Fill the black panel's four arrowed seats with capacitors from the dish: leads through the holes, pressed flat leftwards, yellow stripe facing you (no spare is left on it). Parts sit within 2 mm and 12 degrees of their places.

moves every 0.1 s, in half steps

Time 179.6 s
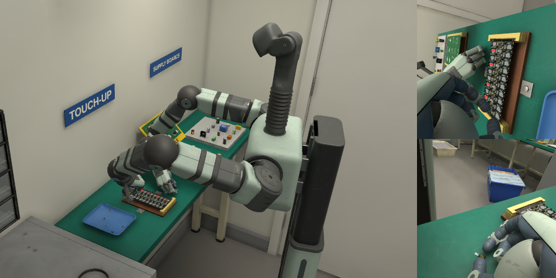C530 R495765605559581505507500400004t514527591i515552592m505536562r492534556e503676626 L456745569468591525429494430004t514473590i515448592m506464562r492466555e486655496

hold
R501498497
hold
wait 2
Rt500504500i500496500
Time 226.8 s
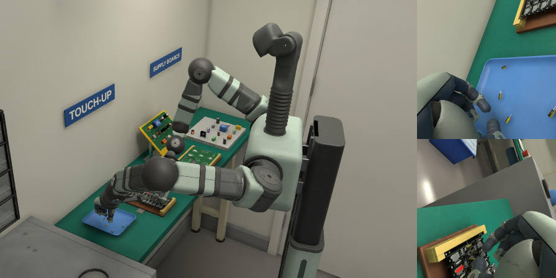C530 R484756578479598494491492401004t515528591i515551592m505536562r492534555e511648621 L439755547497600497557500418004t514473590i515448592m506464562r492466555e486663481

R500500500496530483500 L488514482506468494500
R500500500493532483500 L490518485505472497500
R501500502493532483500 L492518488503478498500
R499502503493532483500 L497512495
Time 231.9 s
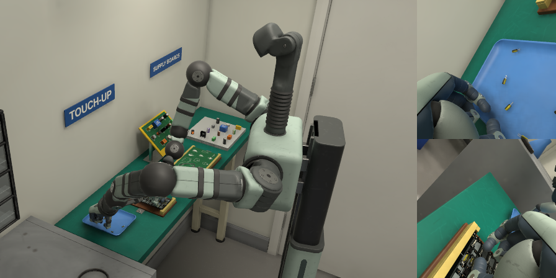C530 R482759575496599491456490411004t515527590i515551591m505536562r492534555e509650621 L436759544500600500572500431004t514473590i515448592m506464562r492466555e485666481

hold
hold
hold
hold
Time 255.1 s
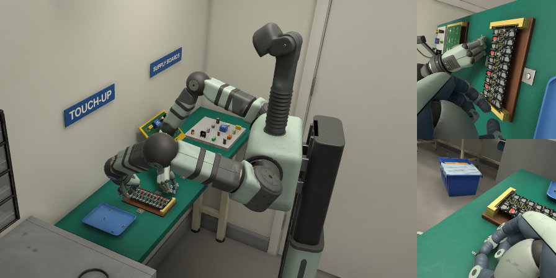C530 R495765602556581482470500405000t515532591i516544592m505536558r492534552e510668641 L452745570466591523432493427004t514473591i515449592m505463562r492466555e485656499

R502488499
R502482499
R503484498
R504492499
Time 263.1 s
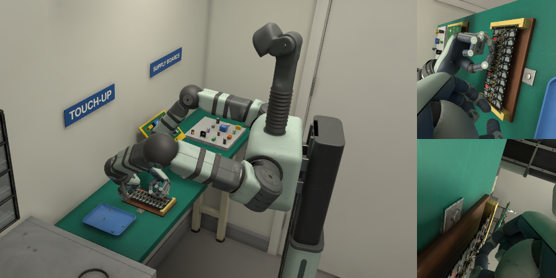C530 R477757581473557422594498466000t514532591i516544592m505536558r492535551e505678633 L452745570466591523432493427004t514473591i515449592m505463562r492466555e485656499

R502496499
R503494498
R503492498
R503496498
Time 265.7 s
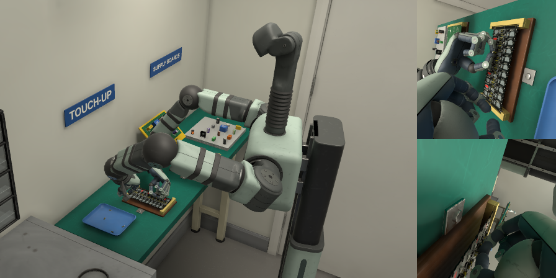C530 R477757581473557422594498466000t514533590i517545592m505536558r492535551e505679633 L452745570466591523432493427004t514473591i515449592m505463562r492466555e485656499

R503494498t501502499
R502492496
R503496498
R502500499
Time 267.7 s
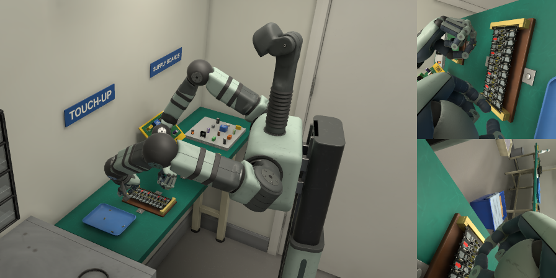C530 R483751588470591471566498425000t515532591i516544592m505536558r492535551e510650621 L452745570466591523432493427004t514473591i515449592m505463562r492466555e485656499

R508496509517524479500e507486493
R510496508517524479500
R511496509516524477500
R509498511514524478500
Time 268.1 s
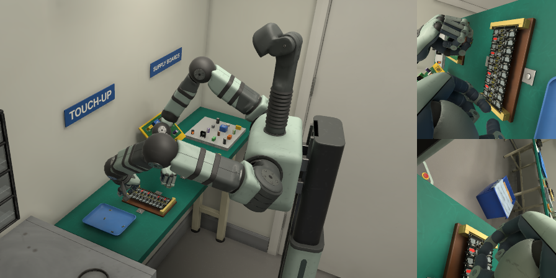C530 R485751591482597487551498414000t515532591i516544592m505536558r492535551e512646619 L452745570466591523432493427004t514473591i515449592m505463562r492466555e485656499

R508498512514524478500
R508498512513524477500
R509498511509526474500
R509500511509526474500
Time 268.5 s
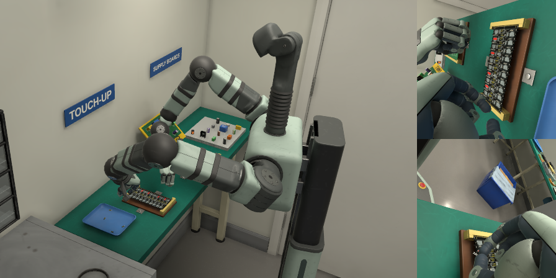C530 R487751593498600498534498406000t515532591i516544592m505536558r492535551e512646620 L452745570466591523432493427004t514473591i515449592m505463562r492466555e485656499

R508502512509524474500
R508504512508524476500
R509508513505524475500
R510512515504524473500
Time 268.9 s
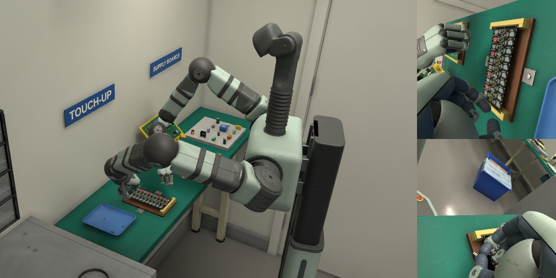C530 R489753596518598502516499401000t515532591i516544592m505536558r492535551e511648623 L452745570466591523432493427004t514473591i515449592m505463562r492466555e485656499

R509514513504524473500
R509516513504526473500
R509516513502526474500
R509518513499524474500
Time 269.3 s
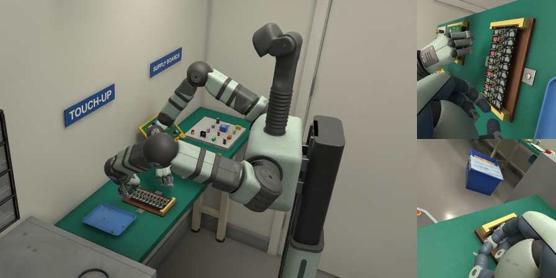C530 R491756599538593498497500400000t515532591i516544592m505536558r492535551e510654630 L452745570466591523432493427004t514473591i515449592m505463562r492466555e485656499

R510520515498524472500
R510520515497524473500
R509520513498524475500
R507524510497518481500
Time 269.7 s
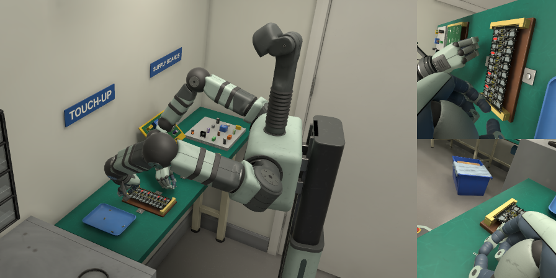C530 R493760602554583489479500402000t515532591i516544592m505536558r492535551e510663638 L452745570466591523432493427004t514473591i515449592m505463562r492466555e485656499

R506526506498512487500
R504520502
R502512499
R502506499
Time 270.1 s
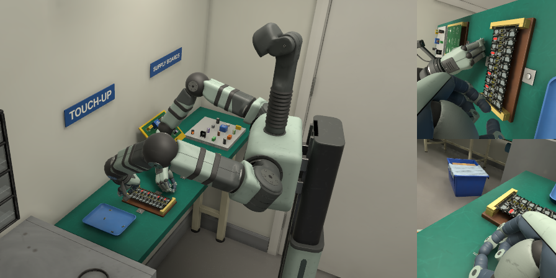C530 R493764603557581486476500403000t515532591i516544592m505536558r492535551e509669641 L452745570466591523432493427004t514473591i515449592m505463562r492466555e485656499

hold
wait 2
Rt500502499i500499499
Rt500499500i500499500
Ri500501500
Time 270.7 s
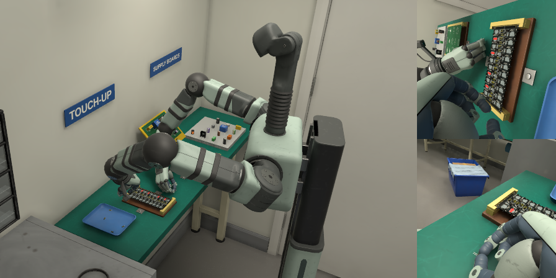C530 R493765603557581486476500403000t515532591i516544592m505536558r492535551e509669641 L452745570466591523432493427004t514473591i515449592m505463562r492466555e485656499

hold
Rt500498500i500502500
Rt500495500i499506500m500500502r500499502
Ri499507500m500499503r500499503
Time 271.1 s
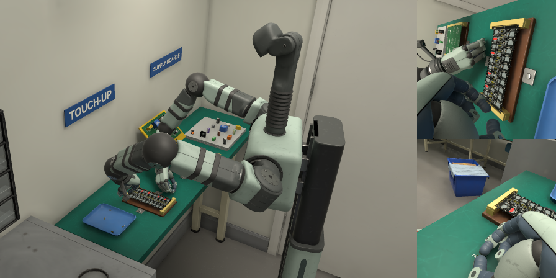C530 R493764603557581486476500403000t515529591i516546592m505536558r492534551e509669641 L452745570466591523432493427004t514473591i515449592m505463562r492466555e485656499

Rt500498500m500500504r500499504
Rm500500502r500500503
Rm500501501
Rm500501501
hold
Ri500500499m500500501
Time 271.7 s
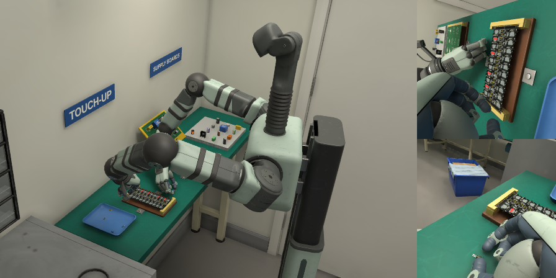C530 R493764603557581486476500403004t515527591i515552591m505536562r492534555e509669641 L452745570466591523432493427004t514473591i515449592m505463562r492466555e485656499

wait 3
R502494499
R500486500
R484478513
R469474523
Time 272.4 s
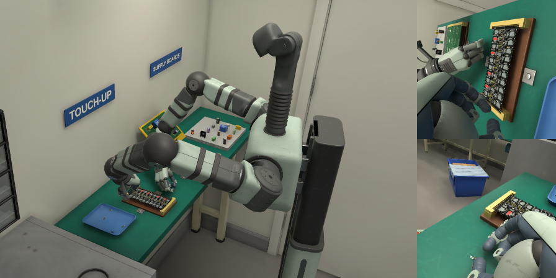C530 R492762604557581486476500403004t515527591i515552591m505536562r492534555e510668641 L452745570466591523432493427004t514473591i515449592m505463562r492466555e485656499

R478482517
R493492507
hold
hold
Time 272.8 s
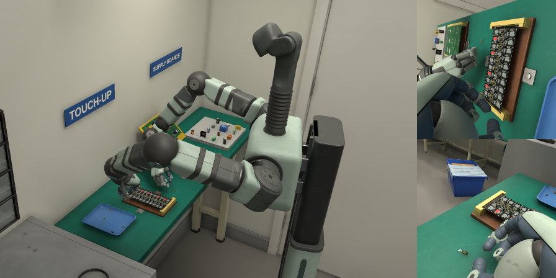C530 R489760606557581486476500403004t515527591i515552591m505536562r492534555e511669643 L452745570466591523432493427004t514473591i515449592m505463562r492466555e485656499

hold
hold
R508504494500498500500
R514506488
R516508487500496500500
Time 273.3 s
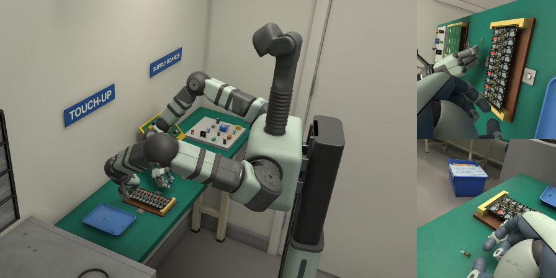C530 R490760606557581487477500403004t515527591i515552591m505536562r492534555e510669642 L452745570466591523432493427004t514473591i515449592m505463562r492466555e485656499

R517508489
R517508489500496500500
R515508490
R510510493
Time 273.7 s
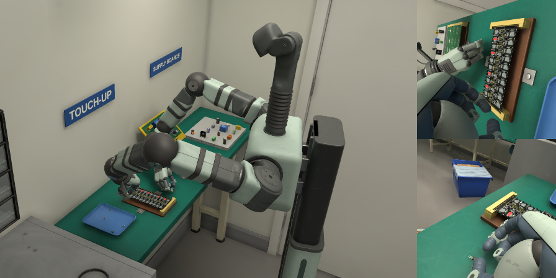C530 R493763603557581488479500402004t515527591i515552591m505536562r492534555e509669640 L452745570466591523432493427004t514473591i515449592m505463562r492466555e485656499

R505510497
R502508499
R502506499
hold
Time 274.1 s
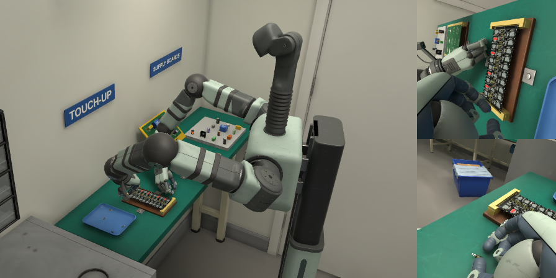C530 R493765603558581488479500402004t515527591i515552591m505536562r492534555e509670640 L452745570466591523432493427004t514473591i515449592m505463562r492466555e485656499

hold
Rt500502499i500499500
Rt500505499i500495500
Rt500505500
Ri501495500
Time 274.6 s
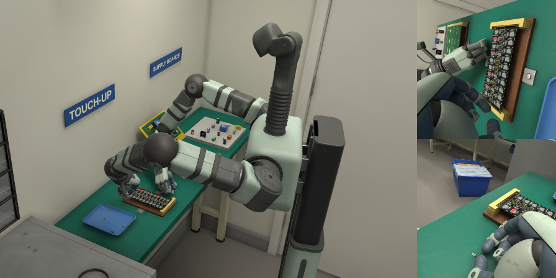C530 R493765603557581488479500402000t515531590i515548592m505536562r492534555e509670640 L452745570466591523432493427004t514473591i515449592m505463562r492466555e485656499

Rt500502500i501495500
Rt500503500i501495500
Rt500503500
Rt500500499i500499499
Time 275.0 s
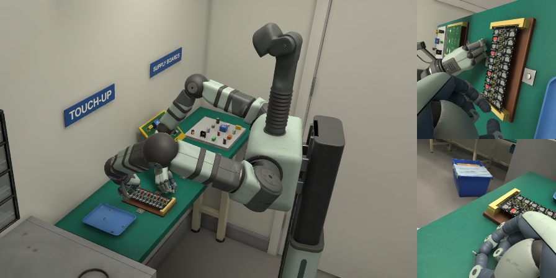C530 R493765603557581488479500402000t515533591i516545593m505536562r492534555e509670640 L452745570466591523432493427004t514473591i515449592m505463562r492466555e485656499

Rt500502498i500498498m500500498r500500498
Rm500500497
Rt500503498i500496498r500500497
Ri500497499m500500497
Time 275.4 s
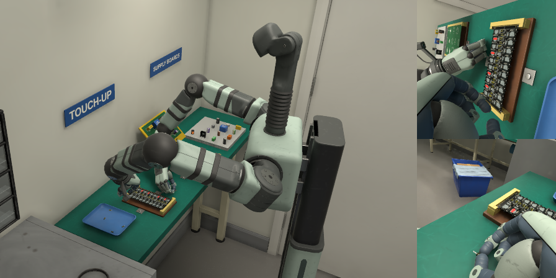C530 R493765603557581488479500402000t514532590i516545592m505537560r492534553e509670640 L452745570466591523432493427004t514473591i515449592m505463562r492466555e485656499

R502494499r500500498
R502490499t501503499m500500498r500501498
R503484498r500501499
R504482499
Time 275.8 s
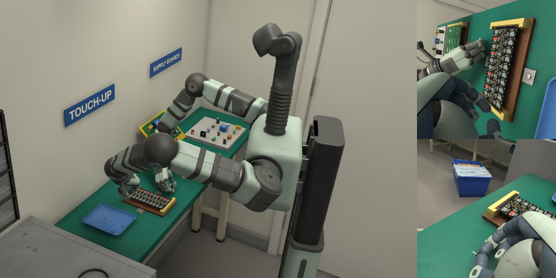C530 R493763603557581488479500402000t514532591i516544592m506537558r492535551e509669640 L452745570466591523432493427004t514473591i515449592m505463562r492466555e485656499

R502488499
R502494499
hold
hold
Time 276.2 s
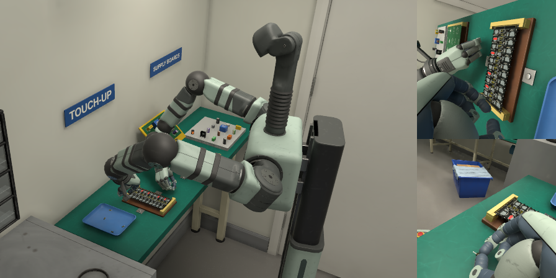C530 R493761603557581488479500402000t514532591i516544592m506537557r492535551e509667640 L452745570466591523432493427004t514473591i515449592m505463562r492466555e485656499

R502506499
R502512499
R502512499
R502510499
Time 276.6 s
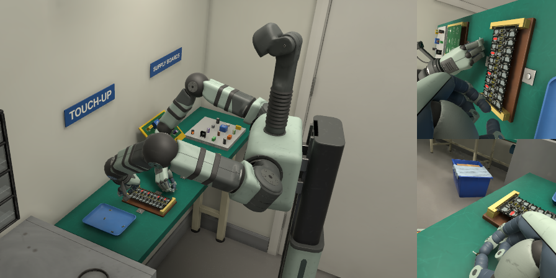C530 R493764603558581488479500402000t514532591i516544592m506537557r492535551e509669640 L452745570466591523432493427004t514473591i515449592m505463562r492466555e485656499

R502506499
R502502499
hold
hold
Rt500502499
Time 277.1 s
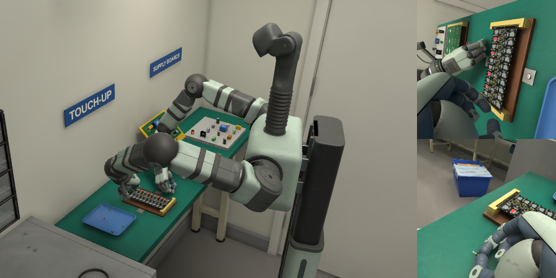C530 R493765603557581488479500402000t514532591i516544592m506537557r492535551e509670640 L452745570466591523432493427004t514473591i515449592m505463562r492466555e485656499

Rt500501500i500499500
Rt500499500i500501500
hold
Rt500498500i500502500
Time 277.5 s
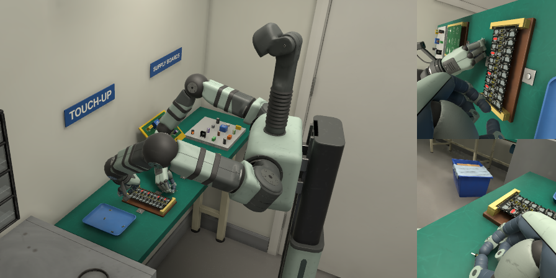C530 R493765603557581488479500402000t514532591i516545592m506537557r492535551e509670640 L452745570466591523432493427004t514473591i515449592m505463562r492466555e485656499

Rt500496500i499505500m500500502r500500502
Rt500495500i499506500r500499503
Rt500497500m500501503r500499503
Rm500500502r500499503
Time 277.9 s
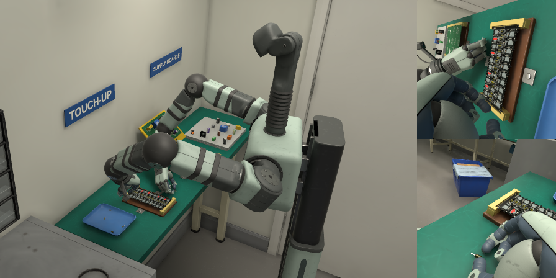C530 R493765603557581488479500402003t514528591i515550592m506537559r492534553e509670640 L452745570466591523432493427004t514473591i515449592m505463562r492466555e485656499

Rm500500502
Rr500500501
Ri500500499m500500502
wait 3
R503492501
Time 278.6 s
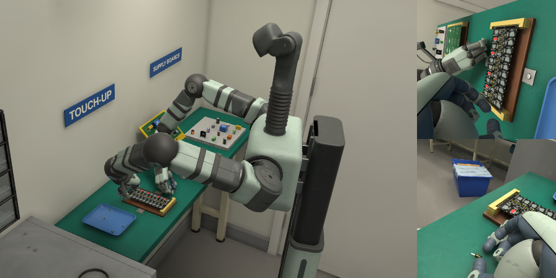C530 R493765603557581488479500402004t514527591i515551591m506537563r492534555e509670640 L452745570466591523432493427004t514473591i515449592m505463562r492466555e485656499

R499484503
R484478513
R471476524
R477484520
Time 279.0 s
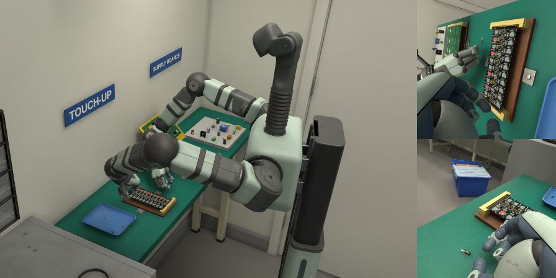C530 R490761606557581488479500402004t514527591i515551591m506537563r492534555e510669641 L452745570466591523432493427004t514473591i515449592m505463562r492466555e485656499

hold
R502498499
hold
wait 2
R511502495500498500500
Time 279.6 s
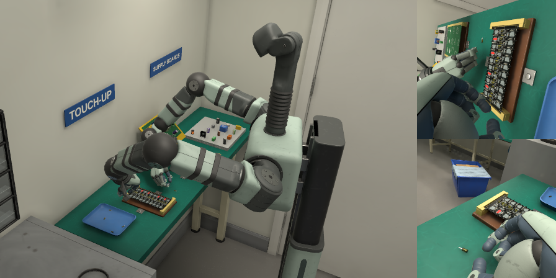C530 R488760607557581488479500402004t514527591i515551591m506537563r492534555e510669642 L452745570466591523432493427004t514473591i515449592m505463562r492466555e485656499

R519506489
R523508487
R521508488501498502500
R521508488
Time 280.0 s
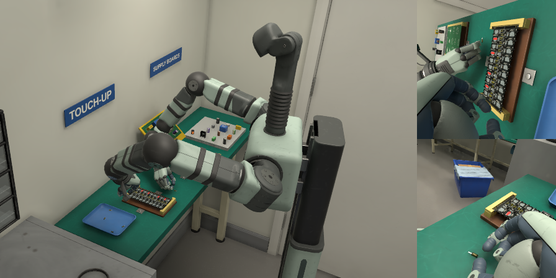C530 R492761605558581489480500402004t514527591i515551591m506537563r492534555e509668640 L452745570466591523432493427004t514473591i515449592m505463562r492466555e485656499

R521508488500498500500
R514508493
R506510498
R502508499
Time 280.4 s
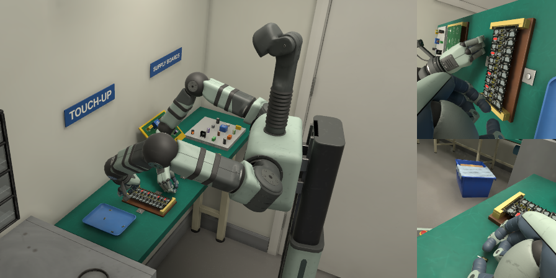C530 R495764603558581490481501402004t514527591i515551591m506537563r492534555e509669639 L452745570466591523432493427004t514473591i515449592m505463562r492466555e485656499

R502506499
hold
hold
hold
R503498501
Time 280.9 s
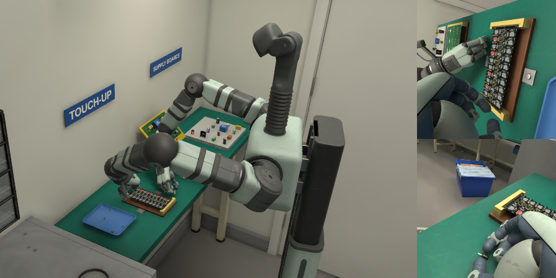C530 R495765603558581489481500402004t514527591i515551591m506537563r492534555e509669639 L452745570466591523432493427004t514473591i515449592m505463562r492466555e485656499

R502496503
hold
R504498502
R504498502
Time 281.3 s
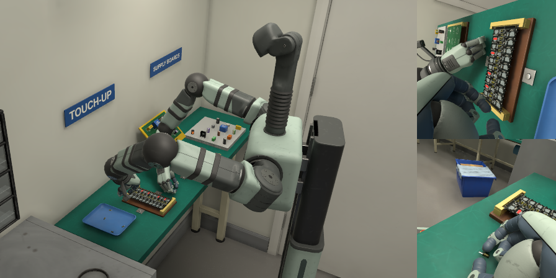C530 R495764604558581489481500402004t514527591i515551591m506537563r492534555e509669639 L452745570466591523432493427004t514473591i515449592m505463562r492466555e485656499

hold
hold
hold
R499500498
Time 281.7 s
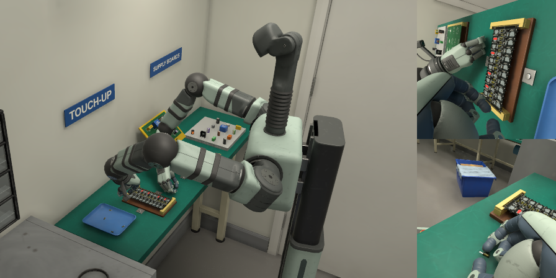C530 R495764604558581489481500402004t514527591i515551591m506537563r492534555e509669639 L452745570466591523432493427004t514473591i515449592m505463562r492466555e485656499

R498500497
R497500495
R497500495
R497500495
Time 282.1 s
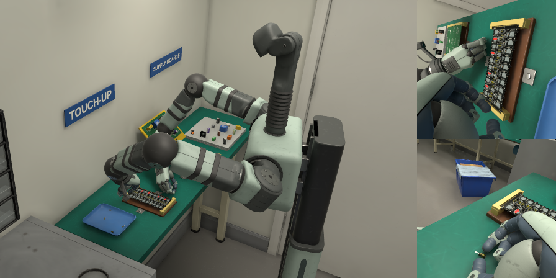C530 R494765603558581489481500402004t514527591i515551591m506537563r492534555e509670639 L452745570466591523432493427004t514473591i515449592m505463562r492466555e485656499

hold
R499498496
R501498497
hold
hold
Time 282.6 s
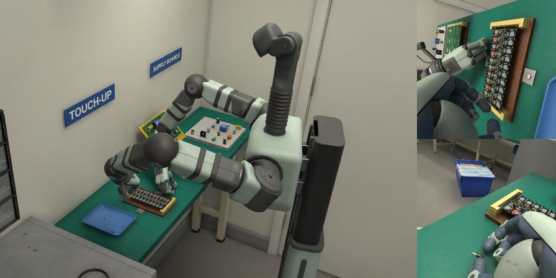C530 R494765603558581489481500402004t514527591i515551591m506537563r492534555e508670639 L452745570466591523432493427004t514473591i515449592m505463562r492466555e485656499

R506498501
R509498503
R509498503500502500500
R509498503
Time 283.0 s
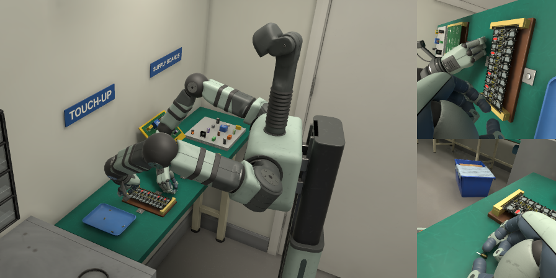C530 R495765603558581489481500402004t514527591i515551591m506537563r492534555e509669639 L452745570466591523432493427004t514473591i515449592m505463562r492466555e485656499

R507498503
R504498502
R502498503
hold
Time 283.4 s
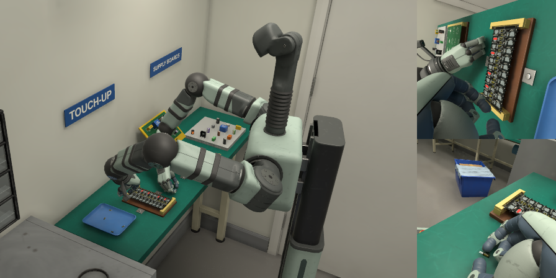C530 R495764604558581489481500402004t514527591i515551591m506537563r492534555e509669640 L452745570466591523432493427004t514473591i515449592m505463562r492466555e485656499

hold
R502500499
R501500497
R498500497
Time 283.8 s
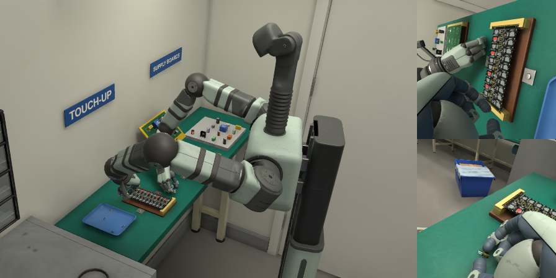C530 R495765604558581489481500402004t514527591i515551591m506537563r492534555e509669640 L452745570466591523432493427004t514473591i515449592m505463562r492466555e485656499

R497500495
R496500493
R496500493
hold
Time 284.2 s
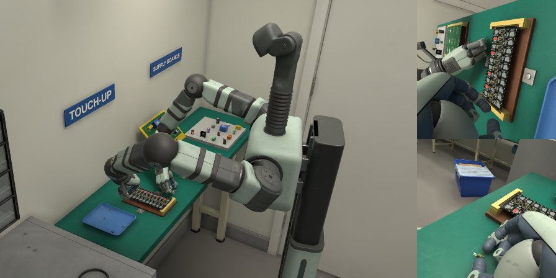C530 R494765603558581489481500402004t514527591i515551591m506537563r492533555e509670639 L452745570466591523432493427004t514473591i515449592m505463562r492466555e485656499

R501498497
hold
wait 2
R505498497
R507498496r500501501
